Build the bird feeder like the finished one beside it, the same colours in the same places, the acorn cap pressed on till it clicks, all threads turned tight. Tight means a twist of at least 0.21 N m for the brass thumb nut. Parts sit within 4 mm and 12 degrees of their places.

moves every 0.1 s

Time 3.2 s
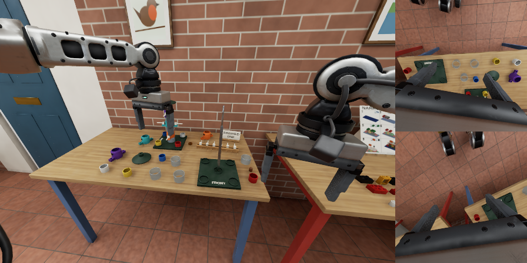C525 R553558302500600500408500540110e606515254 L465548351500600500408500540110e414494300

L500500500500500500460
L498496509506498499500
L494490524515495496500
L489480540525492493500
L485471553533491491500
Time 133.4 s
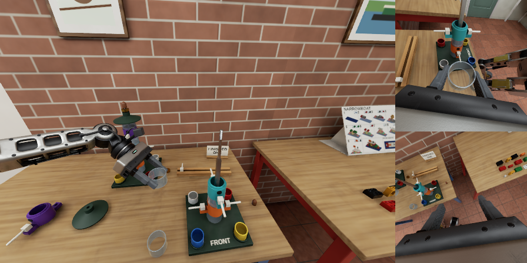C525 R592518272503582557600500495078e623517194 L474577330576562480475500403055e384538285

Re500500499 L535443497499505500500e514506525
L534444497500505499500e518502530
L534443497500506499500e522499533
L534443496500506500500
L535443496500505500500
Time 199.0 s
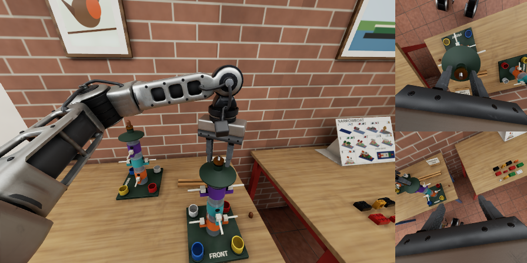C525 R592517272503582557600500495078e623517194 L515561326500600500405500532042e445519324

L500500500500443500500e500492498
L500500500500443500500
L500500500500443500500
L500500500500443500500e499491497
L500500500500443500500
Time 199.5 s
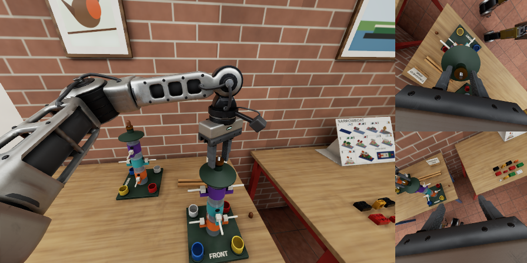C525 R592518272503582557600500495078e623517194 L515561326500600500426500433042e444515323

L500499500500443499500
L500500500500443499500
L500500500500443500500e500489496
L500500500500443500500
L500499500500443500500
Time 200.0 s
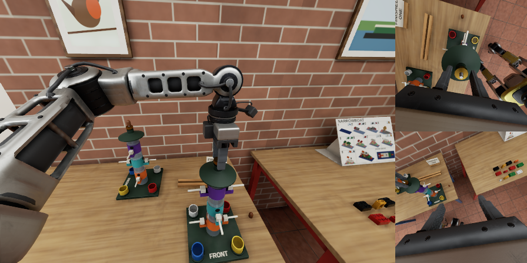C525 R592518272503582557600500495078e623517194 L515561326500600500522500403042e444510321

L500500500500443500500
L500500500500443500500
L500500500500443500500e500488495
L500500500500443500500
L500500500500443500500
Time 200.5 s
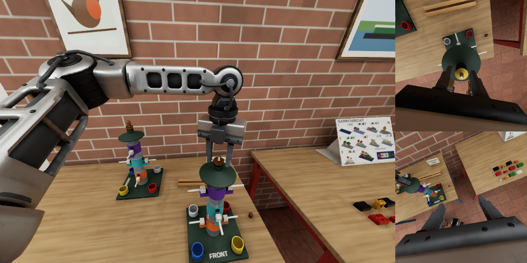C525 R592518272503582557600500495078e623517194 L515561326500600500592500462042e444505319

L500500500500443500500
L500500500500443500500
L500500500500444500500e502487492
L500500500500444500500
L500499500500456500500
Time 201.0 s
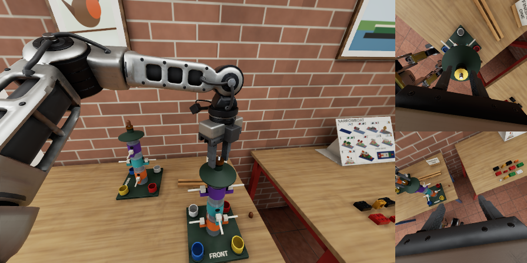C525 R592517272503582557600500495078e623517194 L515560326500600500572500569042e444499315

L500500500500478500500
L500500500500494500500
hold
hold
hold
L500500500500500500476
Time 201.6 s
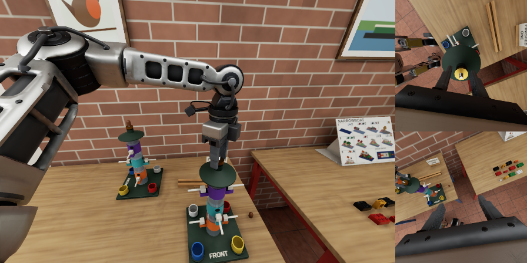C525 R592517272503582557600500495078e623517194 L515560326500600500557500582042e445498315

hold
hold
hold
L500500500500504500500
L500500500500524500500
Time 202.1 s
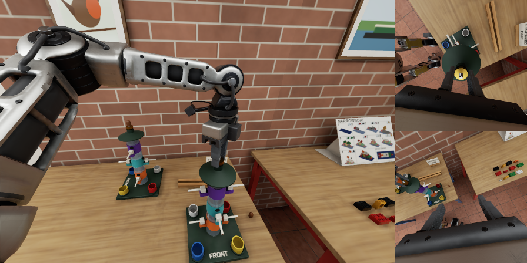C525 R592517272503582557600500495078e623517194 L516560326500600500559500581029e445498315

L500501500500545500500
L500501500500555500500
L500501500500556500500
L500501500500557500500e499509505
L500501500500557500500
